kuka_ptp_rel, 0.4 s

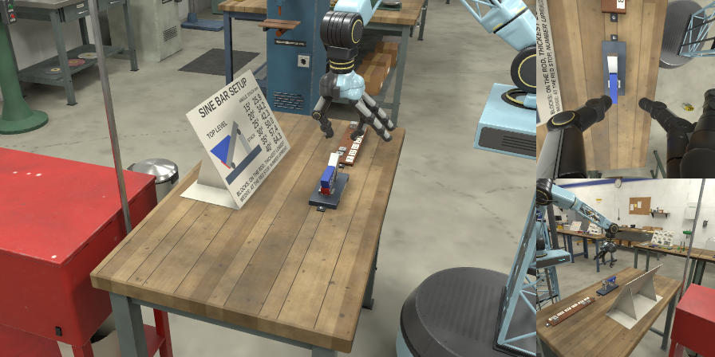R joints 7 46 67 110 -47 65 -105, 498 379 213, -5 -8 -100, -99 -12 6, 45, tips 0 -35 176, 30 124 157, 0 33 178, -30 125 157. Torso joints 578. Camera 106 1590 782, 39 -78 -49, -89 -46 1

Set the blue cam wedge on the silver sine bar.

END
